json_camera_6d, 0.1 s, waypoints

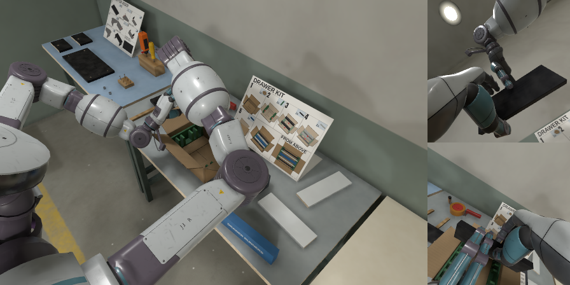R -53 -182 1129, -4 69 72, 77 -44 46, 10, tips 21 42 153, 29 72 154, 6 73 154. L -97 -185 1173, 78 -44 44, -4 66 75, 89, tips 21 -3 153, 30 -112 155, 6 -112 154. Base. Camera 1009, 0 -70 -71
{"right": {"position": [-0.053, -0.182, 1.129], "rotation": [-0.636, -0.577, 0.512, 0.770, -0.440, 0.461], "gripper": 0.010, "thumb": [0.021, 0.042, 0.153], "index": [0.029, 0.072, 0.154], "middle": [0.006, 0.073, 0.154]}, "left": {"position": [-0.097, -0.185, 1.173], "rotation": [0.620, 0.605, -0.499, -0.044, 0.662, 0.748], "gripper": 0.089, "thumb": [0.021, -0.003, 0.153], "index": [0.030, -0.112, 0.155], "middle": [0.006, -0.112, 0.154]}, "base": [0.000, 0.000, 0.000]}

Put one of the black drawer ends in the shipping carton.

{"right": {"position": [-0.053, -0.182, 1.128], "rotation": [-0.636, -0.577, 0.512, 0.770, -0.440, 0.462], "gripper": 0.000, "thumb": [0.024, 0.066, 0.144], "index": [0.029, 0.057, 0.148], "middle": [0.007, 0.064, 0.150]}, "left": {"position": [-0.118, -0.187, 1.174], "rotation": [0.623, 0.605, -0.497, -0.048, 0.663, 0.747], "gripper": 0.089, "thumb": [0.022, -0.003, 0.153], "index": [0.030, -0.112, 0.155], "middle": [0.006, -0.112, 0.154]}, "base": [0.000, -0.001, 0.000]}
